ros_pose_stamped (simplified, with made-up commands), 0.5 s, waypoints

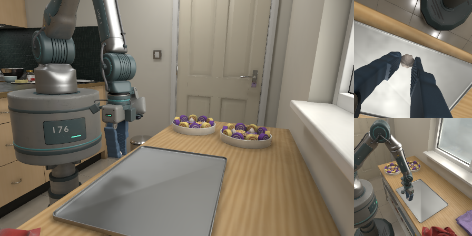R 457 100 72, 0 0 -100, -67 74 0, 25. Base. Camera 1081 -136 335, -79 56 -23, 57 82 3
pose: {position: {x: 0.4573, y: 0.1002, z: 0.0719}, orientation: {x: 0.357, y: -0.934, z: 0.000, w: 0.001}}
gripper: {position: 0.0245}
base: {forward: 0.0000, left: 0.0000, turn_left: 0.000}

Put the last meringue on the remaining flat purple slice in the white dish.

pose: {position: {x: 0.3527, y: 0.2712, z: 0.0888}, orientation: {x: 0.538, y: -0.843, z: 0.004, w: 0.002}}
gripper: {position: 0.0235}
base: {forward: 0.0001, left: -0.0001, turn_left: 0.000}
